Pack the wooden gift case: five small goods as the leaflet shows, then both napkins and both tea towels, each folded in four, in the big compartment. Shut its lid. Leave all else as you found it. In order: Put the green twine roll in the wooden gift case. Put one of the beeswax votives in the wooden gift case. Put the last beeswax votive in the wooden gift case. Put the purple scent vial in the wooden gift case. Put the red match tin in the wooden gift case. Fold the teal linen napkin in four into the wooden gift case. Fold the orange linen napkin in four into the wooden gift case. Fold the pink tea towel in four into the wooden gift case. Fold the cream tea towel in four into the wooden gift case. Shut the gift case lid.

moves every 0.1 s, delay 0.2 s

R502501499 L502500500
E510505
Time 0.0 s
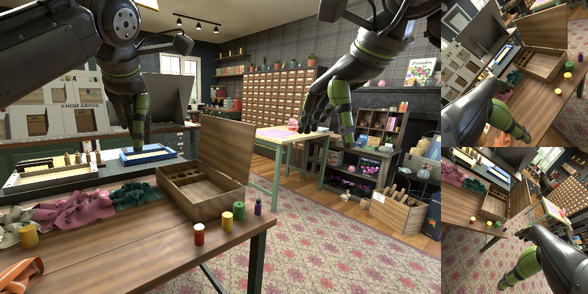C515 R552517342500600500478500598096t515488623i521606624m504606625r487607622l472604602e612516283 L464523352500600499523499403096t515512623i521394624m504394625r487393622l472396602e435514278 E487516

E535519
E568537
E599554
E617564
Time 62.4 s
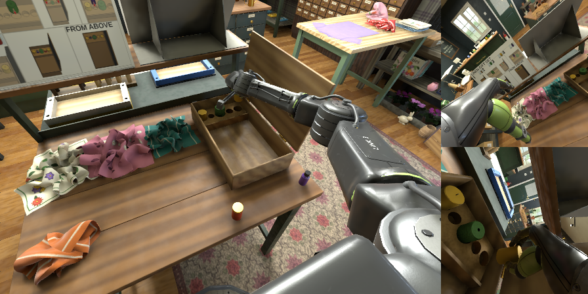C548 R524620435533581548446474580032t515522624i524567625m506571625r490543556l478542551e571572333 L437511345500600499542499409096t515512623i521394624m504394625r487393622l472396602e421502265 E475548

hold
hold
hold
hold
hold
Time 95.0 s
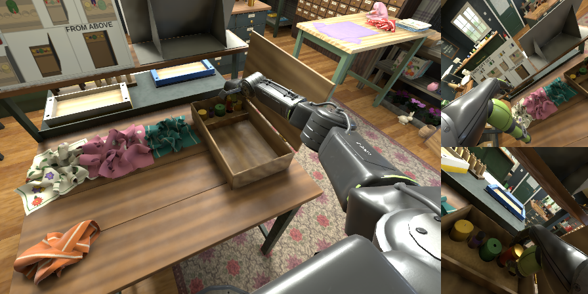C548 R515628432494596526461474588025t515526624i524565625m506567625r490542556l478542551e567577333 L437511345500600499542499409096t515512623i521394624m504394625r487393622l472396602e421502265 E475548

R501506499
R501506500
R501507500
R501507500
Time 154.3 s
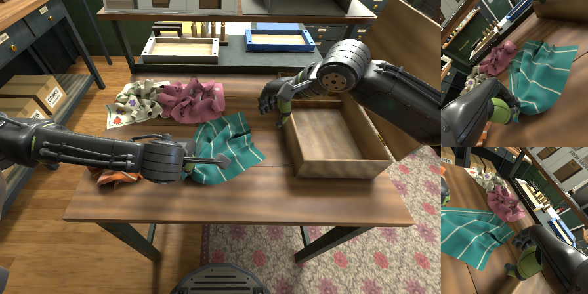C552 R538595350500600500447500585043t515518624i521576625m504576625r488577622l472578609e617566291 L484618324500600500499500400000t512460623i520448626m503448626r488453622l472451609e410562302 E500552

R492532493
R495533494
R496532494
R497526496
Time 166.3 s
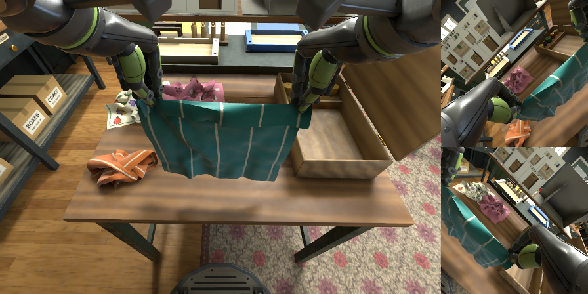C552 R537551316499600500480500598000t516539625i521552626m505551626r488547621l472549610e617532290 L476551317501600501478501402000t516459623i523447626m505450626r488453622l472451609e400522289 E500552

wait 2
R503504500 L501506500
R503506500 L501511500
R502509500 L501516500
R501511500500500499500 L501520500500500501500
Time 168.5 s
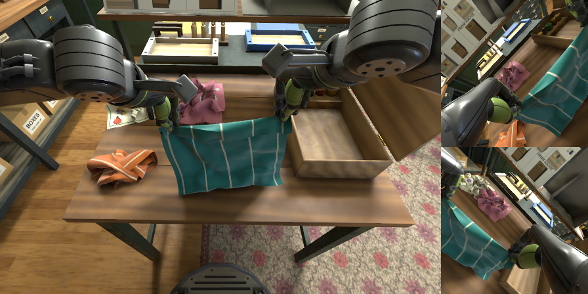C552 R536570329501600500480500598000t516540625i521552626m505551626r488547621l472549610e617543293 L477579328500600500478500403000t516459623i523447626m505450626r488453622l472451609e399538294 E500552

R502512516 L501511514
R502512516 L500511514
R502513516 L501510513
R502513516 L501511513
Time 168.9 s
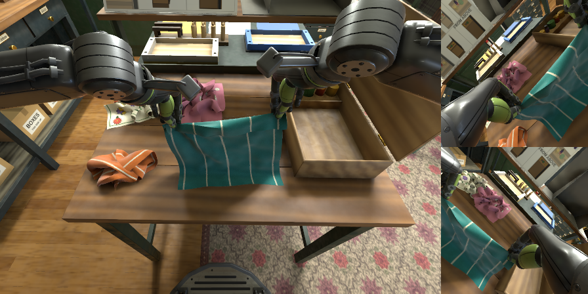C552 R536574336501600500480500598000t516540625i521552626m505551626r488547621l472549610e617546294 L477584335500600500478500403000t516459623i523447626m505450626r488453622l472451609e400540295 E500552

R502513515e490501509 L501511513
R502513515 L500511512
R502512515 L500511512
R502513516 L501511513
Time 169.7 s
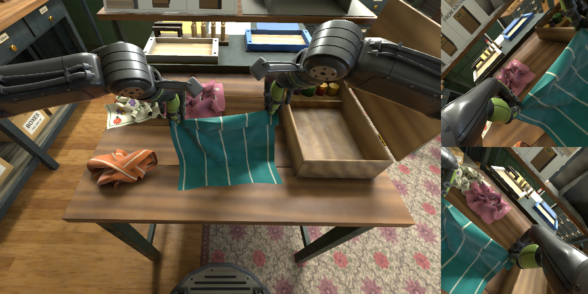C552 R537585350501600500480501598000t516540625i521552626m505551626r488547621l472549610e614551296 L477592347500600499478500403000t516459623i523447626m505450626r488453622l472451609e402546297 E500552

R502513516 L500511513e498501498
R502513516 L500511513500500501500e497502498
R502513516 L501510513
R502512515 L501511512
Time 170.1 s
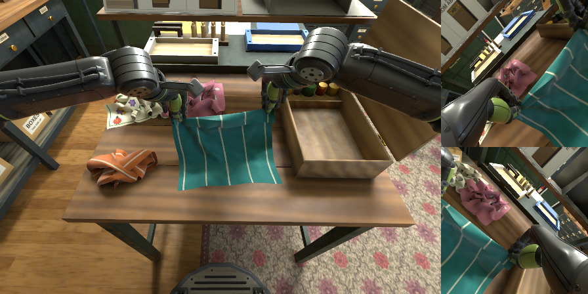C552 R537590357501600500480500598000t516540625i521552626m505551626r488547621l472549610e612554297 L477597353500600499477499403000t516459623i523447626m505450626r488453622l472451609e404547299 E500552

R502510512 L500509510
R502507508 L500507507
R502504504
hold
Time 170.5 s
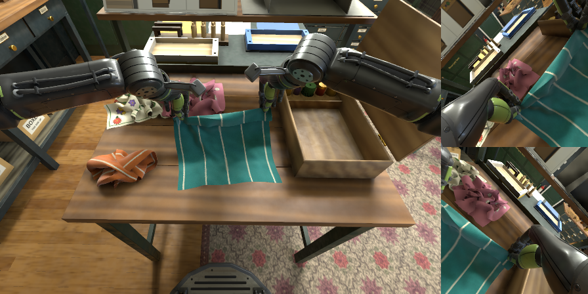C552 R537595363501600500480501598000t516540625i521552626m505551626r488547621l472549610e610556299 L477601358499600499477499403000t516459623i523447626m505450626r488453622l472451609e406549300 E500552

hold
hold
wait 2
R502502499 L501504499500499500500
R502505498500499500500 L501508498500498500500
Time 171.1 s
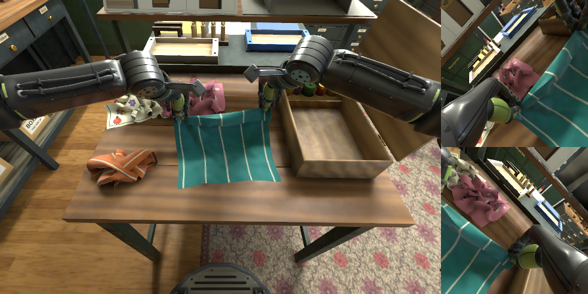C552 R537596365501600500480500598000t516540625i521552626m505551626r488547621l472549610e609557299 L478601359500600499477499403000t516459623i523447626m505450626r488453622l472451609e406550301 E500552

R502508497500497500500 L502512497500497500500
R502510497500497500500 L503515496500496500500
R502510496501497501500 L503516496501496500500
R502510495501496501500 L503516496501496500500
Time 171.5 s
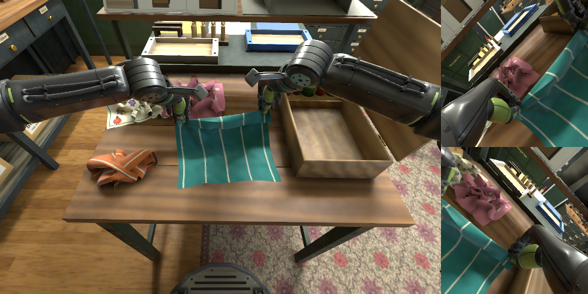C552 R537599364501600500477500597000t516540625i521552626m505551626r488547621l472549610e610558299 L478605358500600499481499402000t516459623i523447626m505450626r488453622l472451609e407551301 E500552

R502509492500497500500 L503514493500497500500
R502508489500498500500e498497502 L503511491500498500500
R503506486e499497501 L503508491
R503503485 L503506491
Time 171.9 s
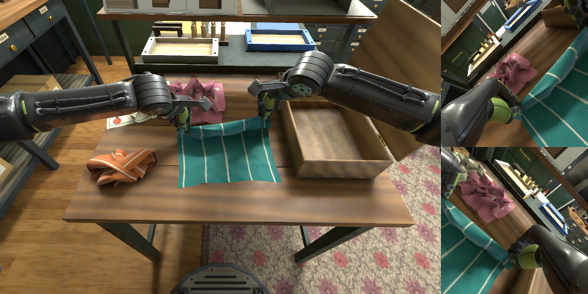C552 R537603362500600500473500596000t516540625i521552626m505551626r488547621l472549610e611560297 L479611356500600500486500401000t516459623i523447626m505450626r488453622l472451609e407555301 E500552

R503502484 L503504490
R503503484 L503503490
R503504483 L503503490e493498495
R504505484 L503504490
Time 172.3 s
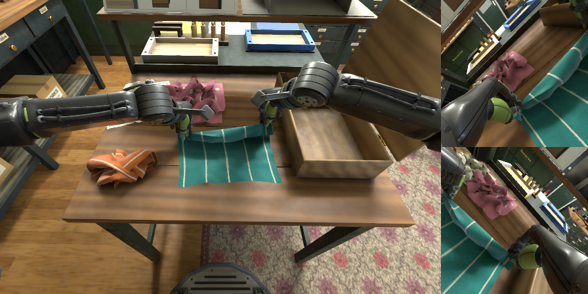C552 R538604355500600501473499596000t516540625i521552626m505551626r488547621l472549610e615560295 L480613353500600500486500401000t516459623i523447626m505450626r488453622l472451609e407557301 E500552

R504506484 L503503490
R503507485 L502504490
R502508485 L502504490
R502509485 L503504490
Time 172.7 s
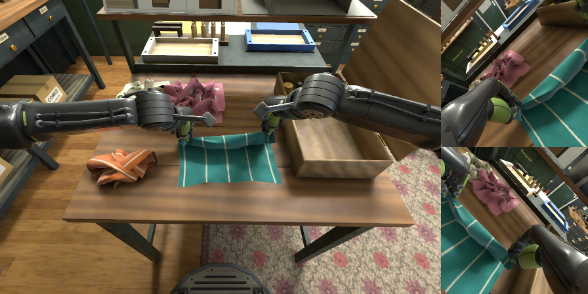C552 R539606349500600501473499596000t516540625i521552626m505551626r488547621l472549610e618561292 L480614349500600500486500401000t516459623i523447626m505450626r488453622l472451609e407557301 E500552

R503510486 L503504490
R503510487 L503505490
R502511487 L502505490
R502511487 L502505491
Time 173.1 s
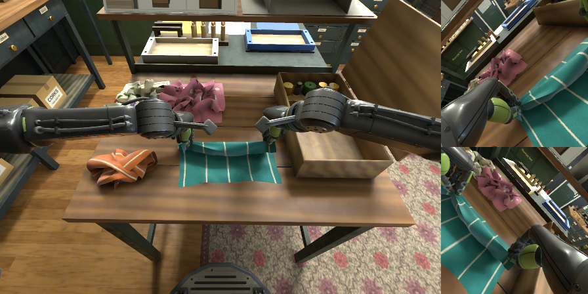C552 R539609343500600501473499596000t516540625i521552626m505551626r488547621l472549610e620562289 L481616345500600500486500401000t516459623i523447626m505450626r488453622l472451609e406558300 E500552

R502511487 L502506492
R503512488 L502506492
R502514489 L502507492
R502514490 L502507493
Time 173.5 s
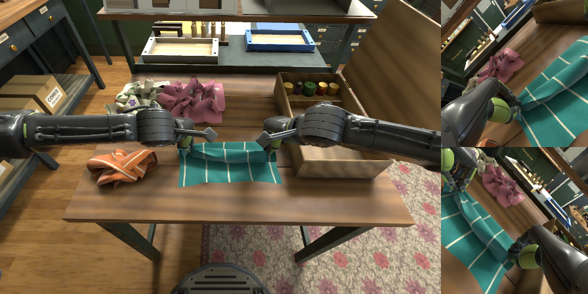C552 R540613338500600501473499596000t516540625i521552626m505551626r488547621l472549610e621564287 L481618342500600500486500401000t516459623i523447626m505450626r488453622l472451609e406560300 E500552

R502514490 L502507493
R502514490e496503504 L502507494
R502511492 L502506495
R502508495 L502504495
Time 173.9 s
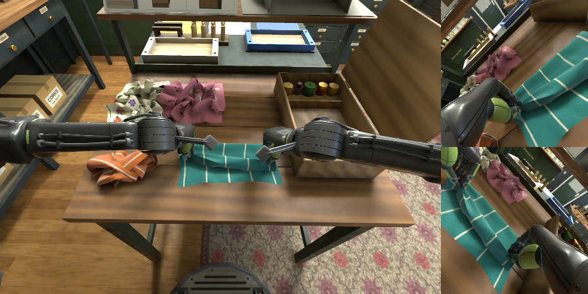C552 R540619334500600500473500596000t516540625i521552626m505551626r488547621l472549610e622567285 L481620339500600500486500401000t516459623i523447626m505450626r488453622l472451609e406561299 E500552

L501503497
R501502498
R501501499 Lt503473487
hold
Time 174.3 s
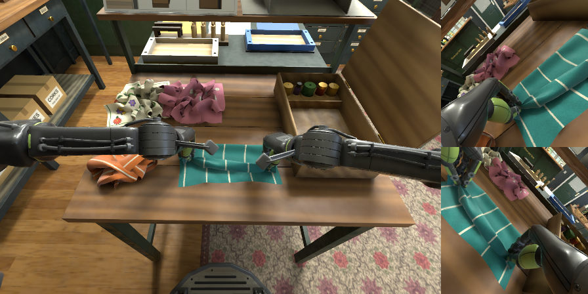C552 R540622332500600501473499596000t516540625i521552626m505551626r488547621l472549610e623568284 L482622338500600500486500401000t516459623i523447626m505450626r488453622l472451609e406563299 E500552

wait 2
R501504499 L501503499
R501506499500499500500 L501505499
R502507499499499500500 L501506499
R502507500 L501507499499500501500
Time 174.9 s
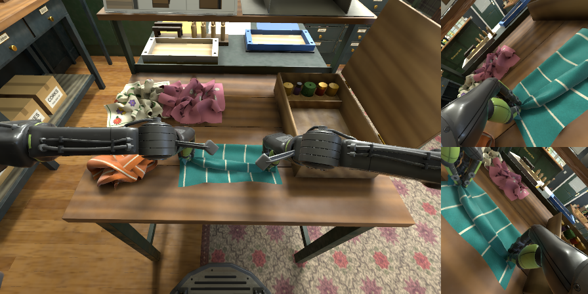C552 R540622332500600500473500596000t516540625i521552626m505550626r488547621l472549610e623568284 L482622338500600500486500401000t516459623i523447626m505450626r488453622l472451609e406563299 E500552

R502505500 L501505499e496497497
hold
hold
hold
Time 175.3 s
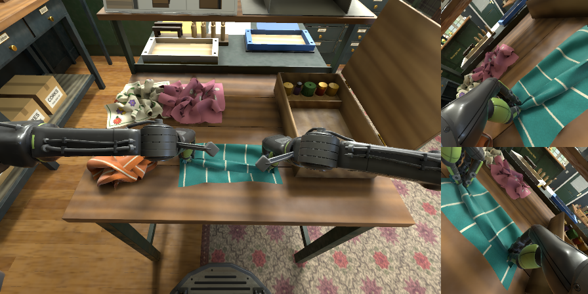C552 R540624332500600500472500596000t516540625i521552626m505550626r488547621l472549610e623569284 L482624338500600500486500401000t516459623i523447626m505450626r488453622l472451609e406563299 E500552

R502502499t502528487i498484493m499493496r499502501l500502500 L501501498t503478490i497516493m500507496r499497501l499497501
R502502497t500510495i500500499m499505499r499508501l498509501 L501502497501499500500t500499499i498497500m499490500r499486502l497486503
R502502496t500488499i501514500m499516500r499520502l499521501 L501502496t499524501i499476500m499475500r498469501l499472502
Rt500480500i503518500m500519500r500522501l500522500 L501501496t500531502i499471500m500464501r499470500l501472500
R501501497501500500500t499477501i501517500m500515500r501514499 L501500496t500531501i499477499m500475499r501481498l503478497
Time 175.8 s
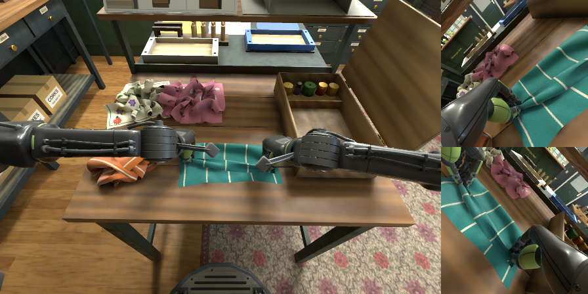C552 R540624331500600500472500596000t515541624i520555626m504553625r487552622l471555610e623569284 L482624337500600500487500401000t515458623i522445627m504445626r487444623l470441612e406563299 E500552

R501500496t500488500i500510499m500510500r501507498l502506499 L501500496t500516499i499487498r502491498
R501500496r500504499l501503499 L501501496r501494499l501493498
R501501496 L502501496t500501500
R501501496r500502500 L502501496
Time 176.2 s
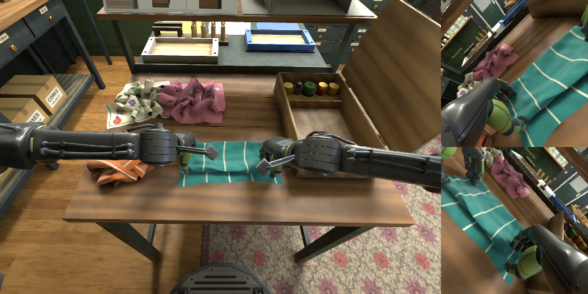C552 R540624330500600500472500596038t515520624i521573626m504572625r488571621l472574610e623569283 L482624336500600500487500401060t515491624i521417625m504415625r487417622l472415610e406563299 E500552

R502501496 L502500496
R502501497t500501500 L501500496
R501502497 L501501496
R501502496 L501502496
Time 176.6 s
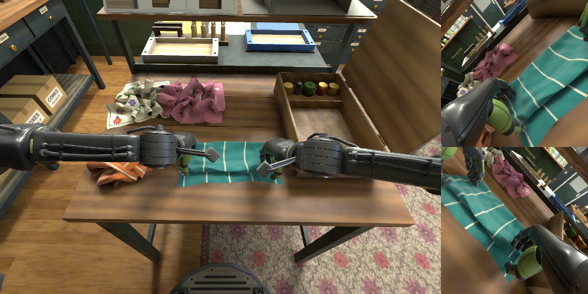C552 R541624329500600500472500596039t515520624i521574625m504574626r487574621l472576609e624569282 L482624334500600500487500401062t515492625i521415625m504414625r487414622l472412609e406564299 E500552

R501502496 L502502496
R502502497i500499500 L502502496
R502502497 L502501496
R502502497 L501501496
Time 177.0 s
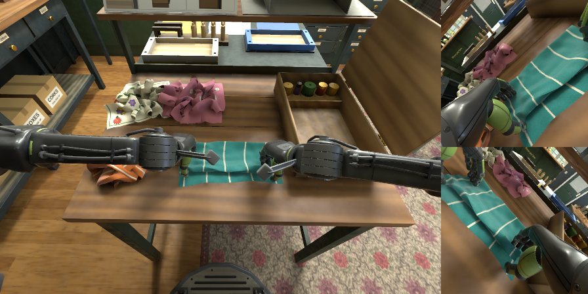C552 R540624328500600500472500596038t515521624i521574625m504574626r487574621l472576609e624569282 L482624333500600500487500401062t515491625i521415625m504414625r487414622l472412609e406564299 E500552

L501501496
R501502499 L501502496
Rm501499500 L501502496
R501503499 L501502496
